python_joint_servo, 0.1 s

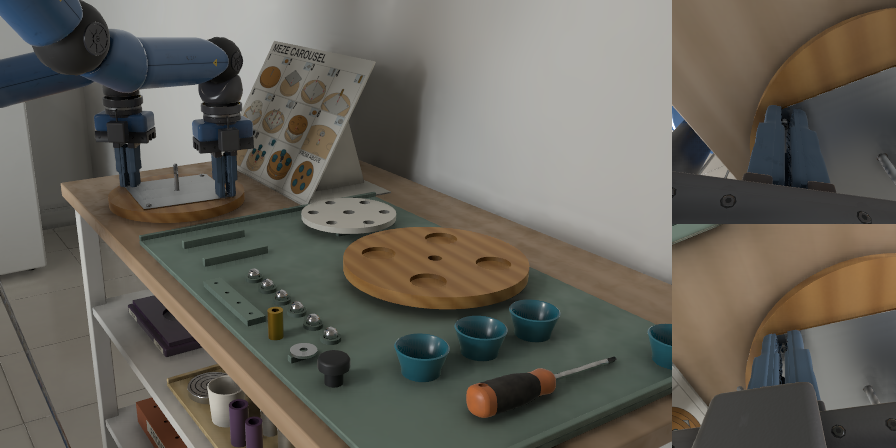R joints -41 35 50 0 -85 127, 492 147 35, 0 0 -100, -100 -7 0, 8. L joints 11 -14 114 0 -100 -127, 340 266 35, 0 0 -100, 90 -44 0, 8. Torso joints 818. Base. Camera 235 -1126 429, 32 88 -34, 94 -34 0
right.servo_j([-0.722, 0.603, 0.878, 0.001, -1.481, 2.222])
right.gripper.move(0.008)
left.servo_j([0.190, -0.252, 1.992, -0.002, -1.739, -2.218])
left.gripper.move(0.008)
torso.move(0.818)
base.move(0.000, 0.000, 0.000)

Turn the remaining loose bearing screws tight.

right.servo_j([-0.722, 0.604, 0.874, 0.002, -1.479, 2.693])
right.gripper.move(0.000)
left.servo_j([0.192, -0.252, 1.994, -0.001, -1.741, -2.691])
left.gripper.move(0.000)
